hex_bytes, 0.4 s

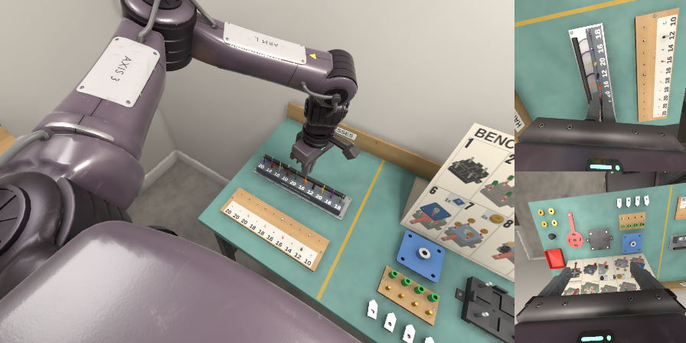R 532 320 74, 0 100 0, -82 0 57, 110. L 134 537 389, 0 100 0, -76 0 -65, 3. Base. Head 35 54. Camera 642, 0 81 58, 100 0 0

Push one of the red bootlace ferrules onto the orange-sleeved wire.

8038047FE8008008000008057FB842800800800FFF800800800800800
